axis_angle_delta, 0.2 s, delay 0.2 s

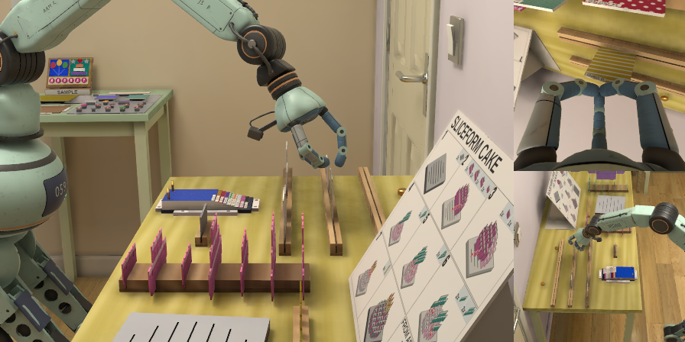R 664 -324 119, 48 -31 -82, 45 89 -7, 8, tips 0 -9 133, 8 4 133, -15 9 146. Base. Camera 602 -1570 463, -5 96 -27, 100 5 -2

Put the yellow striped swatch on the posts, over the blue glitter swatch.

position: 0.1 0.0 -1.8; rotation: -0.13 0.66 0.74 0.1; gripper: 0.8; thumb: 0.0 0.0 0.0; index: 0.0 0.0 0.0; middle: 0.0 0.0 0.0
base: 0.0 0.0 0.0
